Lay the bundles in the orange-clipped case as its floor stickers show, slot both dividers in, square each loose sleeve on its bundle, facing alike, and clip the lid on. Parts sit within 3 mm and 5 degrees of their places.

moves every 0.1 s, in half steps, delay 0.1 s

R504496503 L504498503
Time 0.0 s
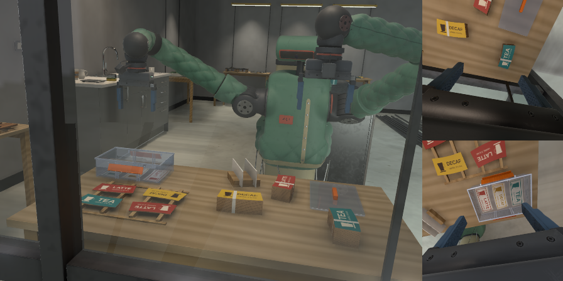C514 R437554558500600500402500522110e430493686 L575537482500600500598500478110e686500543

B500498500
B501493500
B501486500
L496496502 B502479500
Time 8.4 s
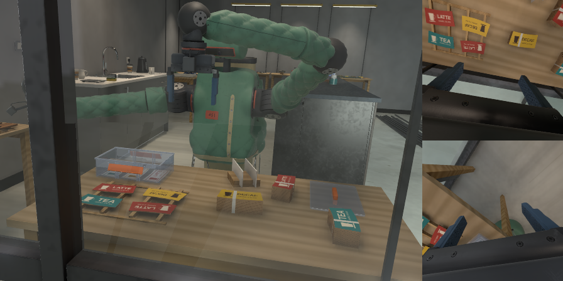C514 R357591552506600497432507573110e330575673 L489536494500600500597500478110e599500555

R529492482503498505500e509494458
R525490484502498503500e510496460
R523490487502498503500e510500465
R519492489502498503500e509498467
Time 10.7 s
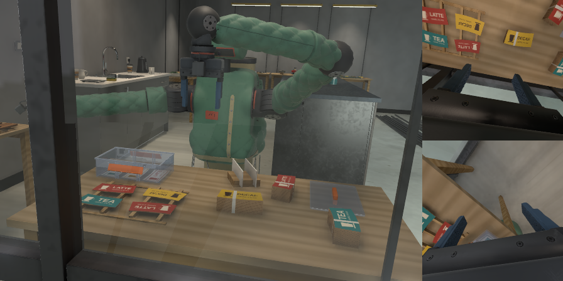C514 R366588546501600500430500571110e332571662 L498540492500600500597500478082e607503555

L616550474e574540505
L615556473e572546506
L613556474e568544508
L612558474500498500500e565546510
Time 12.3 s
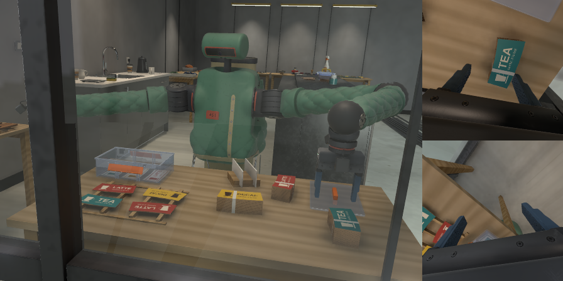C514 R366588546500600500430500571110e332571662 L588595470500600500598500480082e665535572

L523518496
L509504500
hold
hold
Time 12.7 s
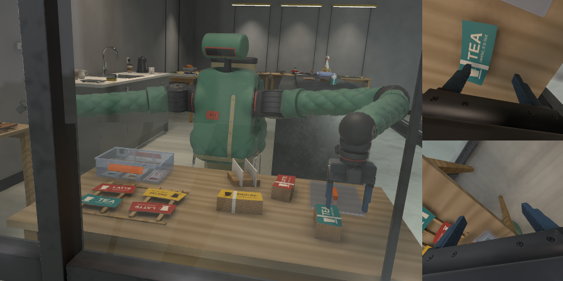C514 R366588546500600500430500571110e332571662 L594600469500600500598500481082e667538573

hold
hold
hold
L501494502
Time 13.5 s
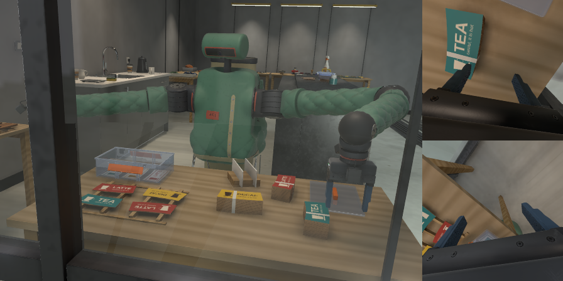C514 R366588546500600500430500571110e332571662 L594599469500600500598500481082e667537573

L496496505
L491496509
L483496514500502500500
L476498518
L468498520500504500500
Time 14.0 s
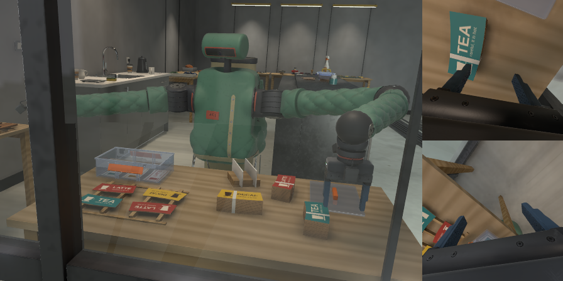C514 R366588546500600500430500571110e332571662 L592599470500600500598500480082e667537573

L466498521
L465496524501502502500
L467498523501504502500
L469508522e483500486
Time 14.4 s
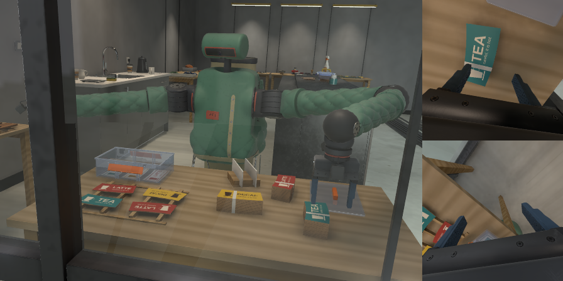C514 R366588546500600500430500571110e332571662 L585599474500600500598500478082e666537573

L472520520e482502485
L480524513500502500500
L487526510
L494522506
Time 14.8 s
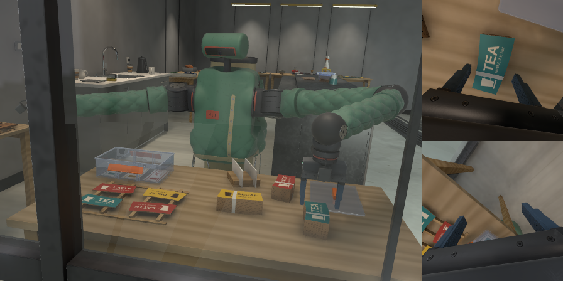C514 R366588546500600500430500571110e332571662 L579603478500600500597500476082e664537572

L500518504
L503510501
L503504501
L501500502
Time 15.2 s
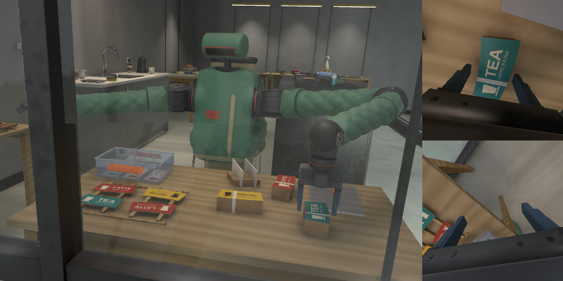C514 R366588546500600500430500571110e332571662 L578608478500600500597500476082e664539571

L501498502498500501478
hold
hold
hold
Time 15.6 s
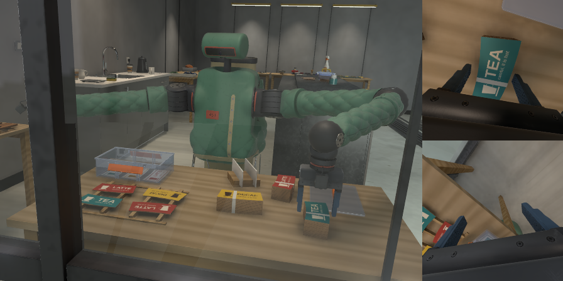C514 R366588546500600500430500571110e332571662 L578608478500600500597500476079e665539571

hold
hold
L501498502500500500495
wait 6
L497478506
L484456513
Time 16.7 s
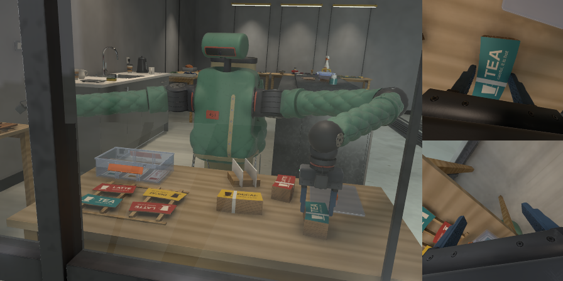C514 R366588546500600500430500571110e332571662 L578608478500600500597500476064e664539571

L455442530501500502500
L424442549e466474480
L405450560501500502500e459472475
L393458567e452472472
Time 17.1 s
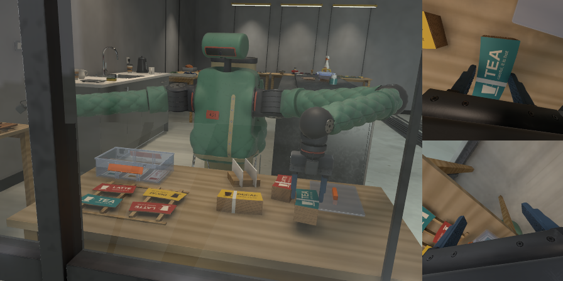C514 R366588546500600500430500571110e332571662 L569598484499600500597501476064e662535571

L389470568502498503500e450484468
L388474569e445484467
L390480570502500503500e442484466
L392482569500500504500e438484466
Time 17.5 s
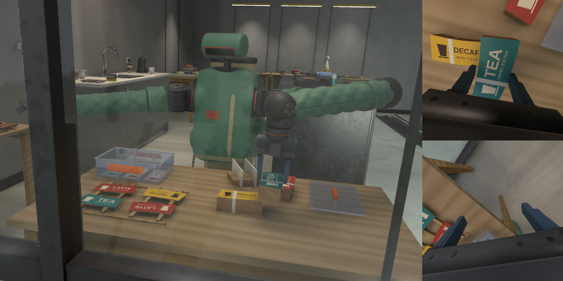C514 R366588546500600500430500571110e332571662 L546591498498600501597502477064e654529566

L390484570500500504500e432486464
L389486571502500503500e424488462
L389486568502500503500e420488462
L391488567500500504500e419488465
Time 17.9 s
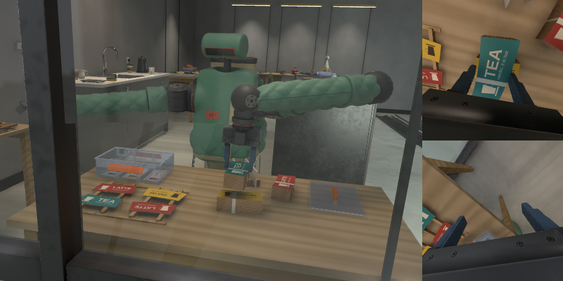C514 R366588546500600500430500571110e332571662 L522589512496600501597504477064e641525560

L392490569500500504500e415488467
L390490570e408490466
L389492571502500503500e400490469
L389492571e397494471
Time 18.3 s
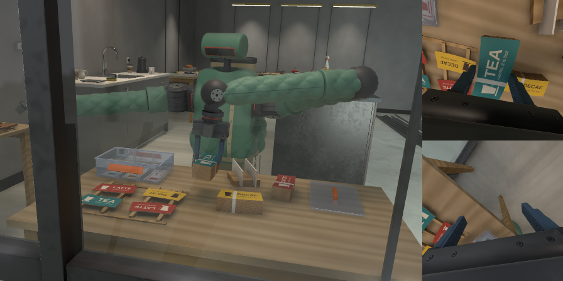C514 R366588546500600500430500571110e332571662 L498587526494600501597506477064e625521553

L392494569500498504500e397494475
L390494570500498504500e393492480
L390494570500500504500e387494483
L391494567500500504500e388498487
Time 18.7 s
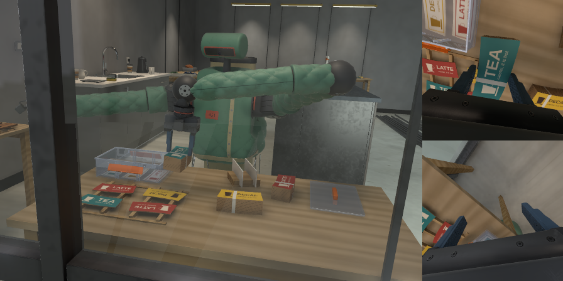C514 R366588546500600500430500571110e332571662 L474586541492600502597508478064e604517549

L389494571e382500490
L390496570502500503500e382502494
L390494570e381502500
L392496569500500504500e384504505
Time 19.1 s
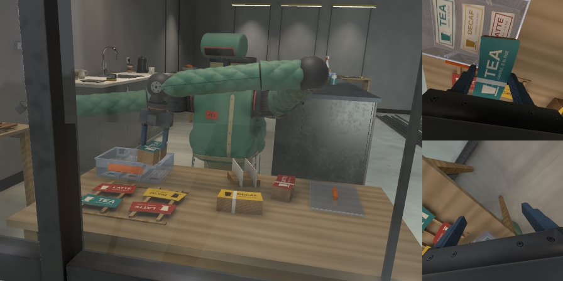C514 R365588546500600500430500571110e332571662 L449586555490599503597510478064e581515547

L392498569e382508511
L397496566500500504500e386512513
L411496558e399512515
L432494542500500504500e423510513
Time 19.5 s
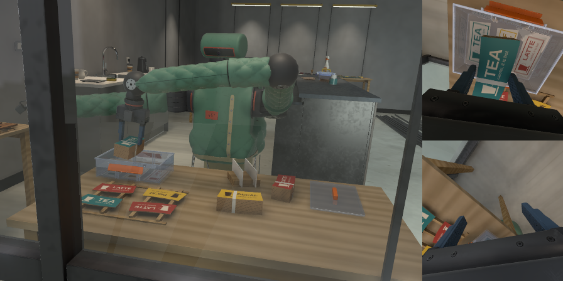C514 R365588546500600500430500571110e332571662 L426586569488599503597512478064e557514550

L458496528
L477496517
L493498508
L499496503
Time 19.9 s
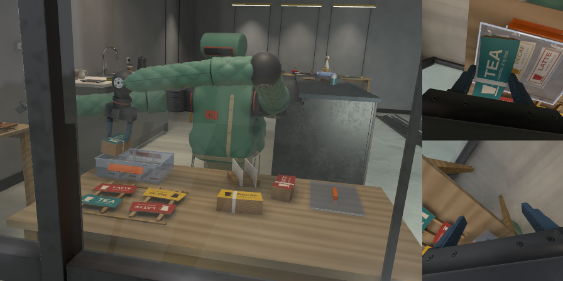C514 R366588546500600500430500571110e332570662 L415586576486599503597514478064e547513552

hold
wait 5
L504496503
hold
hold
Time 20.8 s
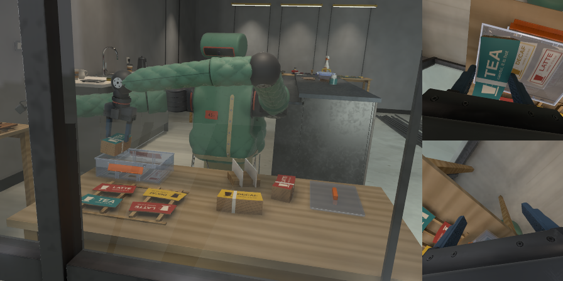C514 R366588546500600500430500571110e332570662 L415586576486599503597514478064e546514552

L503496501
L503504501
L505520502
L506536503
L504542503
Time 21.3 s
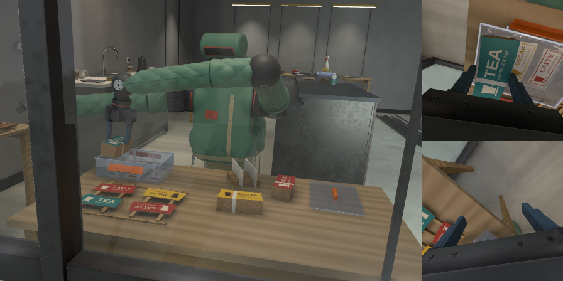C514 R366588546500600500430500571110e332570662 L415589576486599503597514478064e546515552

L502542503
L502540503
L504540503498500501500
L503534501e483522498
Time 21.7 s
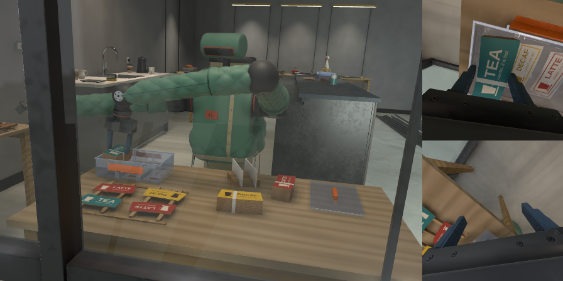C514 R366588546500600500430500571110e332570662 L415599576486599503597514478064e545520550

L501526502
L498518501
L501512502
L501506502
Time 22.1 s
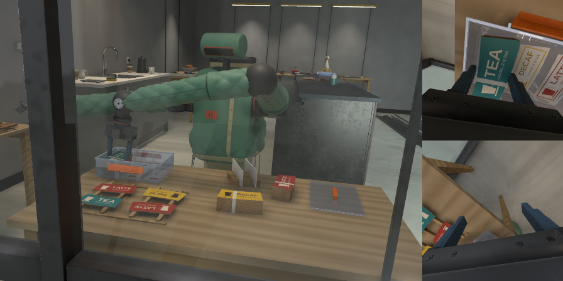C514 R366588546500600500430500571110e332570662 L415605576486599503597514478064e544522550

L501500502500500500510
L503498501500500500506
hold
hold
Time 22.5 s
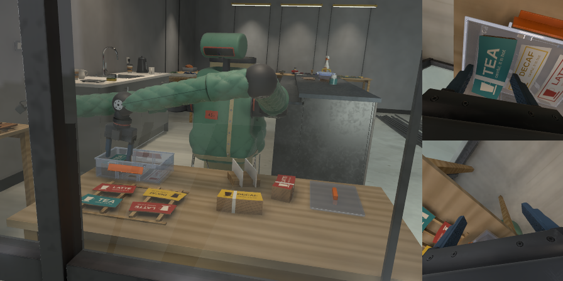C514 R366588546500600500430500571110e332570662 L415606576486599503597514478071e544523550

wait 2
L504488503
L509470500
L511452499
L511440499
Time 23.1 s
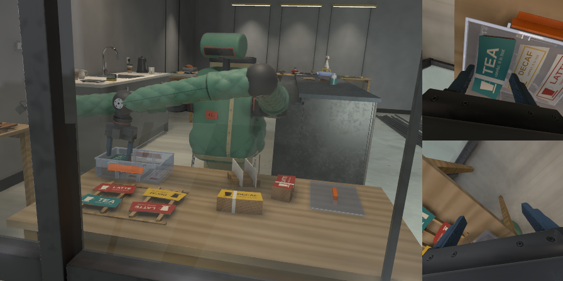C514 R365588546501600500430500571110e332570662 L415603576486599503597514478070e545521550

L512438500500498500500
L515444498500494500500
L539452492499482498512e527472503
L573458480501462497500e558460502
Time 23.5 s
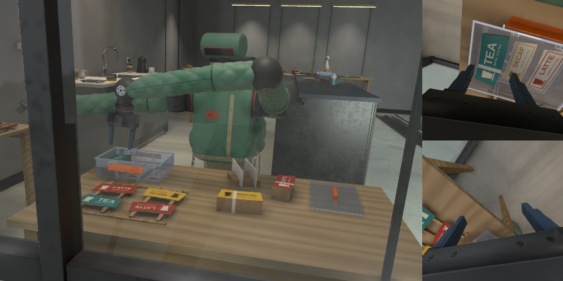C514 R366588546500600500430500571110e332570662 L418592576486599502597514480070e548516551

L604464472501446497500
L619476468501436497500
L621488467501430497500e596466504
L623498466501428497500e596468508
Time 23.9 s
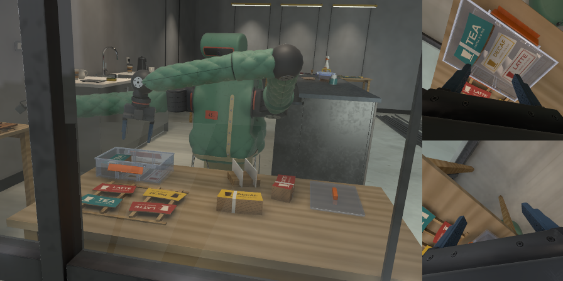C514 R366588546500600500430500571110e332571662 L437585570488599498598512515082e567505552

L624502468503430496500e594472512
L627504466503428496500
L624506468503430496500
L622508469503430496500e589490517
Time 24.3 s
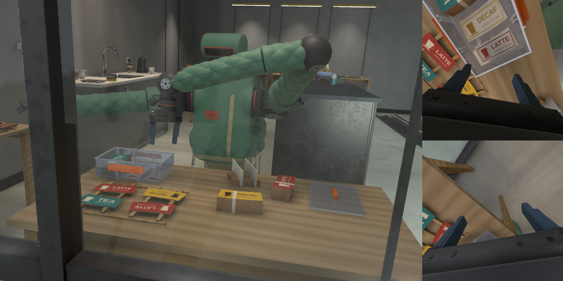C514 R365588546501600500430500571110e332571662 L463585563492599493577510563082e590498555

L624510468503430496500e591490520
L624510468503430498500e592496522
L622512469503430498500e593502524
L623512470503430498500e592506526
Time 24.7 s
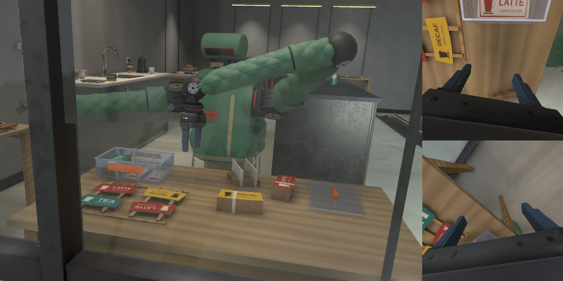C514 R366588546501600500430500571110e332571662 L489588556497600493535508593082e612495561

L621514471503430498500e589510528
L622514469502430499500e591514532
L622516469503430501500e593520535
L624514468503428501500e592522538
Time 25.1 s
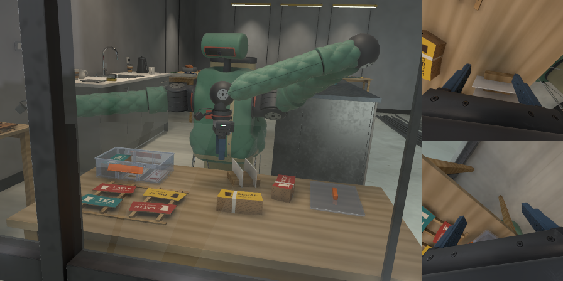C514 R366588546501600500430500571110e332571662 L515592549501600495484505599082e633496568

L622516469503430501500e589526540
L622516469503430501500e586530544
L620516470503430501500e584534545
L616516470503432501500e585550542
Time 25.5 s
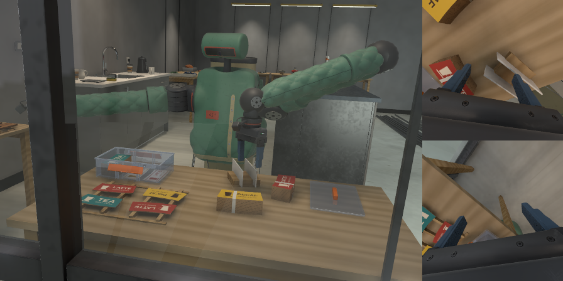C514 R366588546500600500430500571110e332571662 L540595543501600498437502578082e655501579

L603514475501442502500e584582531
L585512480501452502500e572596522
L562508484500464500500e551580513
L538504490500478500500e525552504
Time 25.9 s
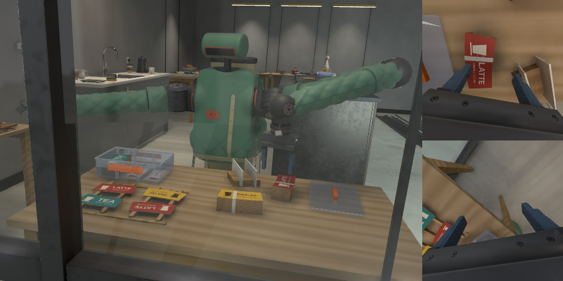C514 R366588546500600500430500571110e332571662 L562599537500600500410500543082e675516589

L520500496500488500500e508528498
hold
hold
hold
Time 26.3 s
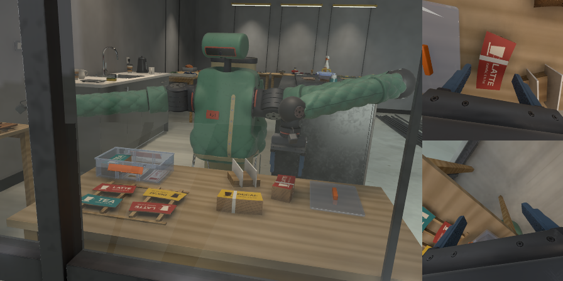C514 R366588546500600500430500571110e332571662 L568600535500600500405500532082e680524591

hold
hold
L501498502
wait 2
L501508502
L501520502
L501526502
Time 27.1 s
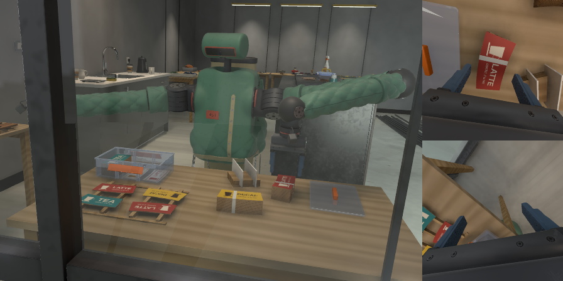C514 R366588546500600500430500571110e332571662 L567600535500600500405500533082e680524591

L501526502
L501522502
L502518503
L502512503
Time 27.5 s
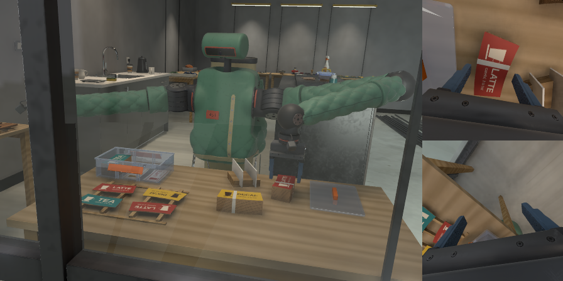C514 R366588546500600500430500571110e332571662 L567606535500600500405500533082e679526590

L501504502500500500477
L501500502
hold
hold
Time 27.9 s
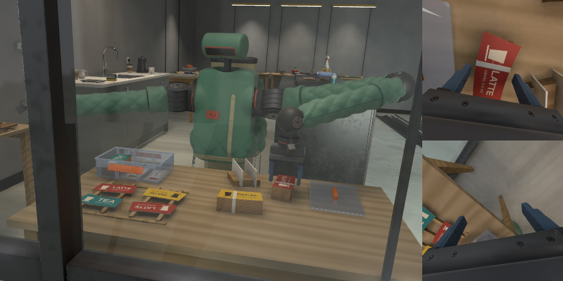C514 R366588546500600500430500571110e332571662 L567608535500600500405500533079e679526589

hold
hold
L501494502
L499476503
L493452504e485478494
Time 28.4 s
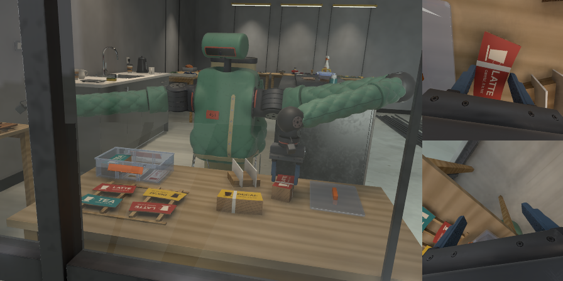C514 R366588546500600500430500571110e332571662 L567608536500600500405500533064e679526589

L473426508499500498500e472460486
L447412516498498497500e453444473
L421414523500496496500e433436457
L404428528500496496500e416436448
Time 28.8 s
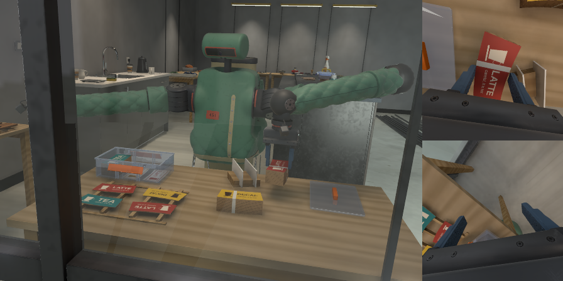C514 R366588546500600500430500571110e332571662 L559592538502600499405502532064e675519588

L392444533498498497500e403438444
L385452536498498497500e393438443
L385462536499496498500e387444446
L382472536499496498500e381452447
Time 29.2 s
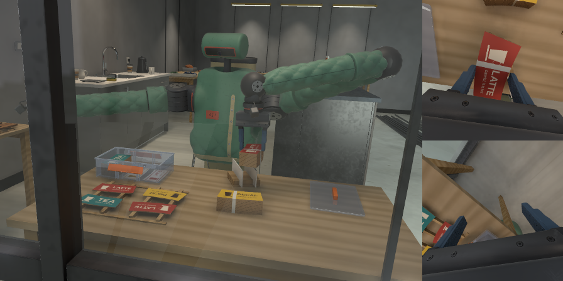C514 R366588546500600500430500571110e332571662 L536581544505600499405505529064e657505578

L384480535499498498500e377458452
L381486537499498498500e369462454
L381488537498496497500e364468457
L382494538e362476462
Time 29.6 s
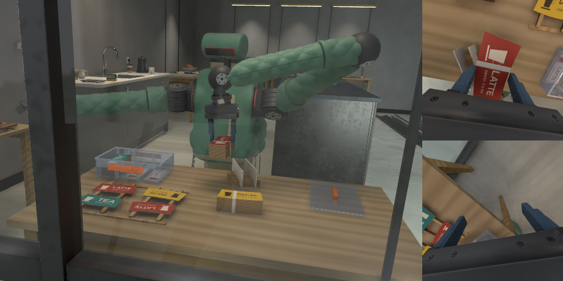C514 R366588546500600500430500571110e332571662 L510578551507600498404508527064e632494569

L381498537499496498500e362482467
L381502537499496498500e358488471
L382506536499498498500e359494478
L381512537498498497500e355500482
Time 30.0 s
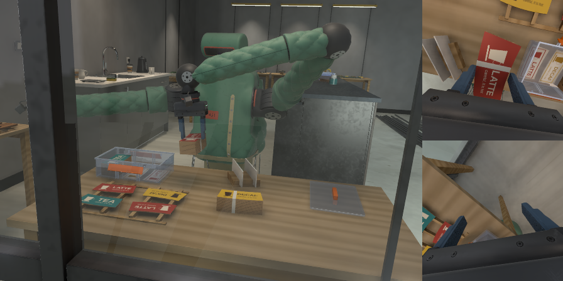C514 R365588546500600500430500571110e332571662 L484578558510599498404511524064e604488563

L382518536498496497500e357508486
L390522533499496498500e366516490
L410522527499498498500e389520493
L432518522e411520497
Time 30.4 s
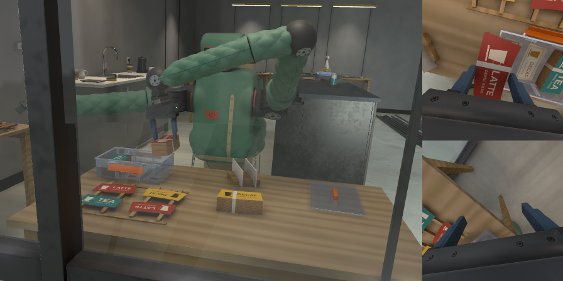C514 R365588546501600500430500571110e332571662 L459583566513599497403514522064e575487561

L459512513500498500500
L480506509
L493502504
L499498503
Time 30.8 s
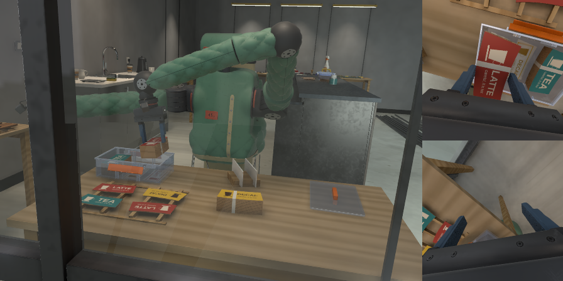C514 R366588546500600500430500571110e332571662 L451586568514599497403514521064e563488561

hold
hold
hold
hold
L504496503
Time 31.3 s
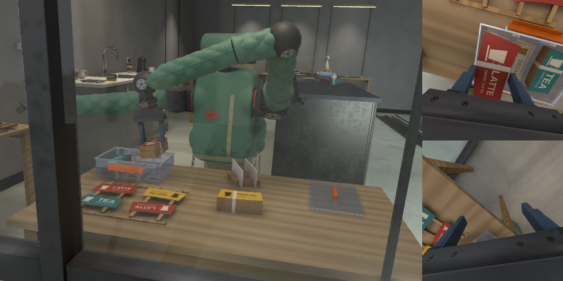C514 R365588546500600500430500571110e332571662 L451586568514599497403514521064e563489561

hold
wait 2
L503514501
L504530503
L505542502
